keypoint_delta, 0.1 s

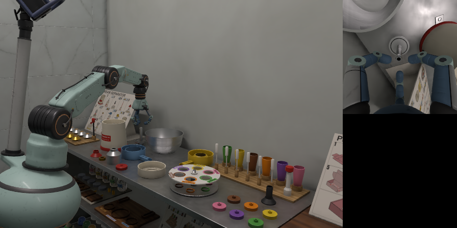R -172 448 1847, 0 100 0, -99 0 12, 40, tips 0 -28 133, 24 14 133, -24 14 133. Base. Camera 567, 0 20 98, 100 -1 0

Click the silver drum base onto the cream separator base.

R502512500505499499497499501t500500500i501500500m499500500 B500500500
